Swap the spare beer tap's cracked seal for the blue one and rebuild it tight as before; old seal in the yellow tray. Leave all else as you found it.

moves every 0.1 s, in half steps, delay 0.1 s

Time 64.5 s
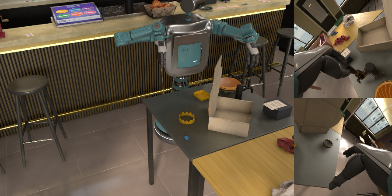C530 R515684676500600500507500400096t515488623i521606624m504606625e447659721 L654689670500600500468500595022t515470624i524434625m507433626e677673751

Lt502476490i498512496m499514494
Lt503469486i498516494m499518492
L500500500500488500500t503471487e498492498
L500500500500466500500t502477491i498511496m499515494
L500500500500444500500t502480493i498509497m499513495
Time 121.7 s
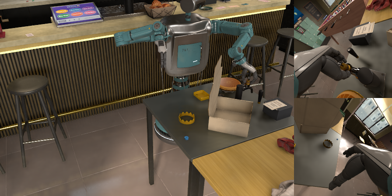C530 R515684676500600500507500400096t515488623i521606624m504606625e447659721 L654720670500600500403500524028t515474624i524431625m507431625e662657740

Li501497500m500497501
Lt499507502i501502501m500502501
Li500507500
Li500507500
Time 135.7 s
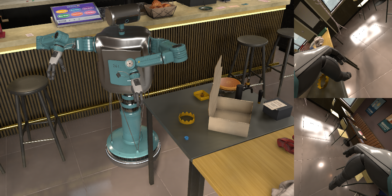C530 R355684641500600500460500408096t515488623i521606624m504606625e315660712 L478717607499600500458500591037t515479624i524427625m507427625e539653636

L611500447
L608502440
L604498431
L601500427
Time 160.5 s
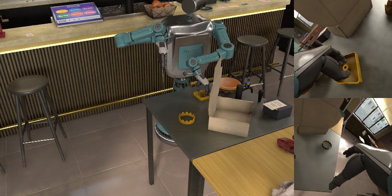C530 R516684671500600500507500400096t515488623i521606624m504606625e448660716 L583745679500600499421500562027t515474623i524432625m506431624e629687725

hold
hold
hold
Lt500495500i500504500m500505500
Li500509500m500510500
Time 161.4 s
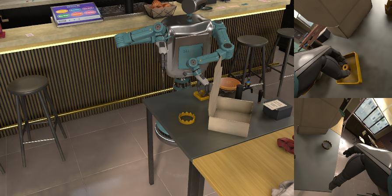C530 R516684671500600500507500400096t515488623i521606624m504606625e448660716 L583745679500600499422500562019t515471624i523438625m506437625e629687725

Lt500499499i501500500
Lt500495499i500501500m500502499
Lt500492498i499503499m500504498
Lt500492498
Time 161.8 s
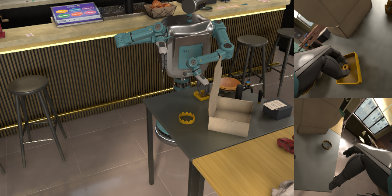C530 R516684671500600500507500400096t515488623i521606624m504606625e448660716 L583745679500600499422500562017t516470624i524438625m506438625e629687725

L500494500t500491498i499505499m500506498
L498480500i500504499
L500470500t500492498
L500468500
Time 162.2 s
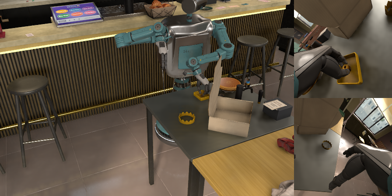C530 R516684671500600500507500400096t515488623i521606624m504606625e448660716 L583743679500600499422500562015t516468624i524439625m507439625e629685724

L500476500
hold
hold
hold
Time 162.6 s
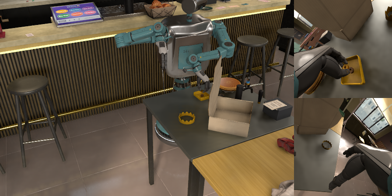C530 R516684671500600500507500400096t515488623i521606624m504606625e448660716 L583739679500600499422500562014t516468624i524440625m507439625e630684724

L500482500500498500500t501486496i499505499m499508497
L502460500502496500500t501483494i499507498m499509496
L504432501502492500500t501482494i499508498m499510496e502452490
L510410502500490500500t501482494i498509497m500511496e504416489
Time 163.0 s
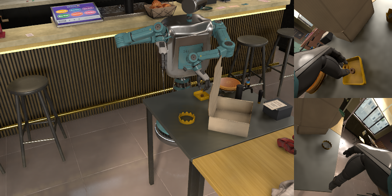C530 R516684671500600500507500400096t515488623i521606624m504606625e448660716 L583735679500600500421500561014t516468624i524440625m506439625e630682724

L519394506500486500500e512390492
L534390512502484500500e524386502
L559404523502484500500e545396512
L580424531500486500500e566398526
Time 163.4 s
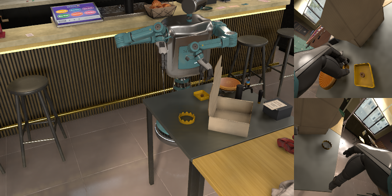C530 R516684671500600500507500400096t515488623i521606624m504606625e448660716 L588712681500600500415500552013t515467624i524440625m506440625e635657723

L600458534500486498500e578404539
Re500500498 L610482534502486498500e579414547
L616496523502486500500e579448547
L619498507502486500500e575462548
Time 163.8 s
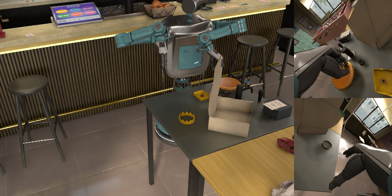C530 R516684671500600500507500400096t515488623i521606624m504606625e448660716 L606704687500600500410500544013t515467624i524440625m506440625e648642730

L618500487502486500500e566480542
L614500468500486500500e551496532
L607502450500486498500e539512519
L601500437500486498500e523516508
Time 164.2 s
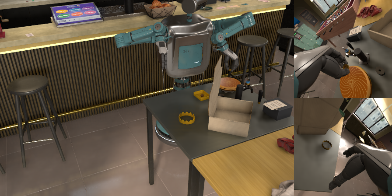C530 R516684671500600500507500400096t515488623i521606624m504606625e448660716 L631704685499600500406499535013t515467624i524440625m506440625e662638739

L593500435500486498500e510516500
L582504442498488500500
L558510458498492500500
L533516477
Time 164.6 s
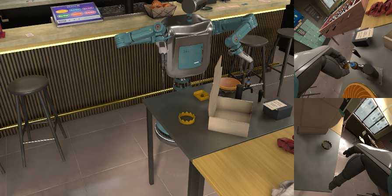C530 R516684671500600500507500400096t515488623i521606624m504606625e448660716 L650704673500600501403499525013t515467624i524440625m506440625e665641739

L510512490
hold
hold
hold
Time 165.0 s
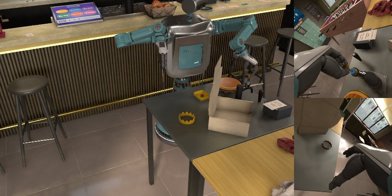C530 R516684671500600500507500400096t515488623i521606624m504606625e448660716 L654706670500600500403500524013t515467624i524440625m506440625e665644738

L500500500
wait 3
L498502502
L498504502
L500506500
L500508500
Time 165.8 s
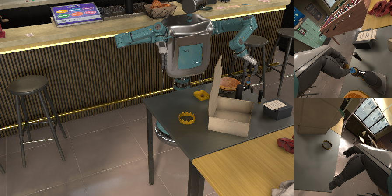C530 R516684671500600500507500400096t515488623i521606624m504606625e448660716 L654707670500600500403500524013t515467624i524440625m506440625e666644738

L500510500
L500512500
L500512500
L500510500
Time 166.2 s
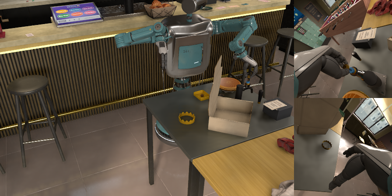C530 R516684671500600500507500400096t515488623i521606624m504606625e448660716 L654709670500600500403500524013t515467624i524440625m506440625e666645738

L500510500
L500510500
L500512500
L500512500
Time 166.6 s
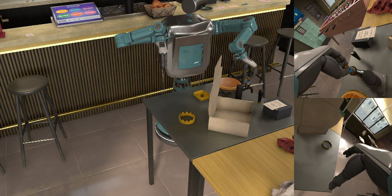C530 R516684671500600500507500400096t515488623i521606624m504606625e448660716 L654711670500600500403500524013t515467624i524440625m506440625e666646738

L500510500
L500510500
L500510500
L500510500
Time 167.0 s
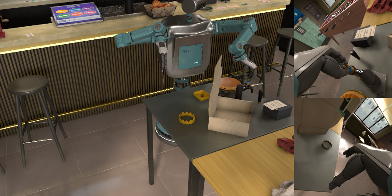C530 R516684671500600500507500400096t515488623i521606624m504606625e448660716 L654713670500600500403500524013t515467624i524440625m506440625e666647737

L500510500
L500512502
L500512502
L500510500
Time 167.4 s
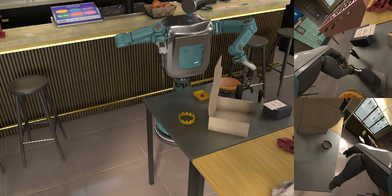C530 R516684671500600500507500400096t515488623i521606624m504606625e448660716 L654716670500600500403500524013t515467624i524440625m506440625e666649737

L500510500
L500510500
L500500500
hold
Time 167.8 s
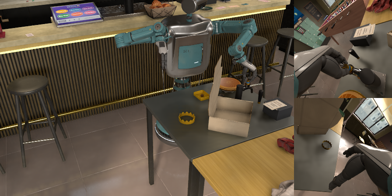C530 R516684671500600500507500400096t515488623i521606624m504606625e448660716 L654717670500600500403500524012t515467624i524440625m506440625e666649737

hold
hold
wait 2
Lt501487496i499507498m500507497
L500500500t500496499i500502499m500503499
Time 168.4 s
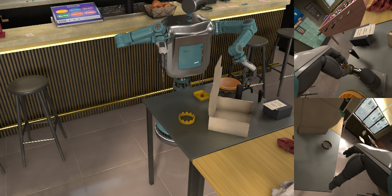C530 R516684671500600500507500400096t515488623i521606624m504606625e448660716 L654716670500600500403500524013t515467624i524440625m506440625e666649737

Lt500501500i500499500m500499500
L500500500500498500500t500501500
Lt500501500i499498500m500498500
L500500500500500500500t500502500i500498500m500497500
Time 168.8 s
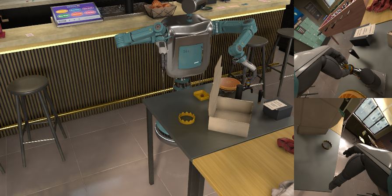C530 R516684671500600500507500400096t515488623i521606624m504606625e448660716 L654716670500600500403500524016t515469624i524439625m506439625e666649737

Lt500505500i500494500m500493500
L500496498t500512500i500487500m500487500
L500480498t500515500i500485500m500485500
L495464503t500511500
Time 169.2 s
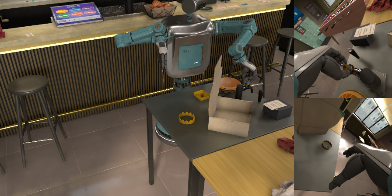C530 R516684671500600500507500400096t515488623i521606624m504606625e448660716 L654716670500600500403500524028t515475624i524432625m506431625e666649737

L478452520500504498500
L456454543500506498500
L430468561500508500500e499466514
L411488567500510500500e487474502
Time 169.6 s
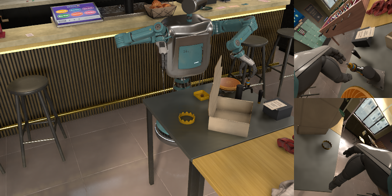C530 R516684671500600500507500400096t515488623i521606624m504606625e448660716 L650708674501600500403501526050t515485624i524421625m506421626e667644739

L394498538502510500500e461488479
L386502500502510500500e434498460
L392514458502510500500e414512448
L408530435500510500500e408528449
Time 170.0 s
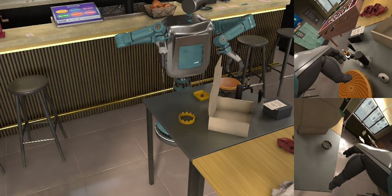C530 R516684671500600500507500400096t515488623i521606624m504606625e448660716 L629706682501600500406501533050t515486624i524421625m506421625e659641735

L436566440500510502500e431550457
L460596460500512502500e457560470
L483614483500510500500e479564480
L495610493498508500500e492560488
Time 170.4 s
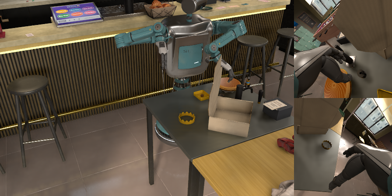C530 R516684671500600500507500400096t515488623i521606624m504606625e448660716 L614718671500600501408500540050t515486624i524421625m506421625e644650726

L500588500498506502500e497550491
L502556500
L502528500500502500500
hold
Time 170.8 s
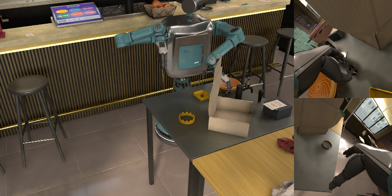C530 R516684671500600500507500400096t515488623i521606624m504606625e448660716 L614736670500600500410500544050t515486624i524421625m506421625e642660724

hold
hold
hold
L498514498t500497500i500501500m500501500
L498528498t501491499i499504500m500504499
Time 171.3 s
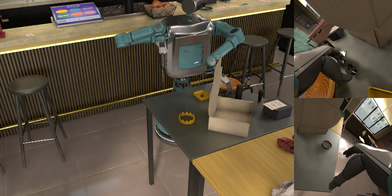C530 R516684671500600500507500400096t515488623i521606624m504606625e448660716 L614738670500600500410500544050t515485624i524421625m506421625e642661724

L498536498t500497500i500501500m500501500
L500532500498500502500t500491499i500505500m500505499
L500520500t499503500i501500500m500501500
L502506500500500500500i500499500
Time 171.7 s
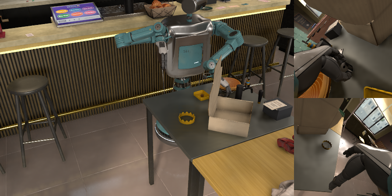C530 R516684671500600500507500400096t515488623i521606624m504606625e448660716 L614745670500600500410500544039t515478624i524425625m506424625e641665724

Lt500505501i500498500
L500500500m500499500
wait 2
Lt500494500i500505500m500505500
Li500511500m500510500
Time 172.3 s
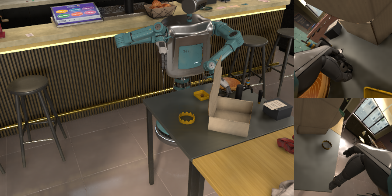C530 R516684671500600500507500400096t515488623i521606624m504606625e448660716 L614745669500600500410500544045t515483625i524423625m506424625e641666724

Lt500494500
Lt500495500i500505500m500504500
Lt500499500m500499500
Lt501491498i499503499m500503499
Lt501484496i499507498m500507498
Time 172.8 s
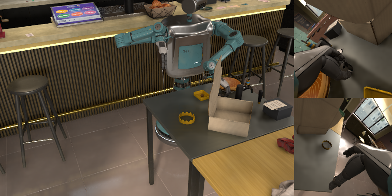C530 R516684671500600500507500400096t515488623i521606624m504606625e448660716 L614745669500600500410500544031t515478625i524432626m506431625e641666724

Lt502479494i498510497m500510497
L500492500
L500480500t501480494i498512497m499511496
L500470500
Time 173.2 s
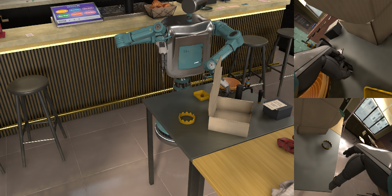C530 R516684671500600500507500400096t515488623i521606624m504606625e448660716 L614744669500600500410500544028t516475624i524433625m506432625e641665724

L500468500
L500476500e502478502
L500488500
hold
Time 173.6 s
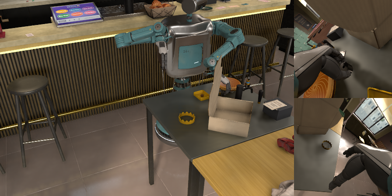C530 R516684671500600500507500400096t515488623i521606624m504606625e448660716 L614738669500600500410500544027t515475624i524433625m505433625e642662724

hold
hold
L500482500500498500500
L500462500500496500500
L502434500500492500500
